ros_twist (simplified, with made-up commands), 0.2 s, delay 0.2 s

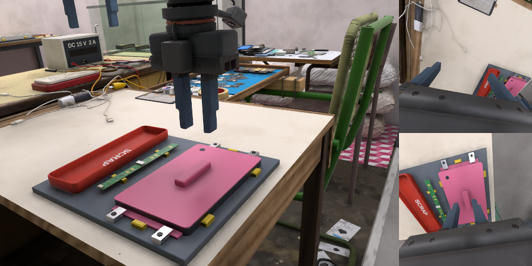R 608 53 101, 0 -1 -100, -10 -100 1, 30. L 779 401 233, 0 0 -100, 0 -100 0, 110. Camera 239 -161 253, 80 46 -37, 48 -88 -6

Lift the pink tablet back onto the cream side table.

right_twist: {linear: {x: 0.000, y: 0.001, z: 0.000}, angular: {x: 0.00, y: 0.00, z: 0.00}}
right_gripper: {position: 0.030}
left_twist: {linear: {x: -0.002, y: 0.000, z: 0.002}, angular: {x: 0.00, y: 0.00, z: 0.00}}
left_gripper: {position: 0.110}
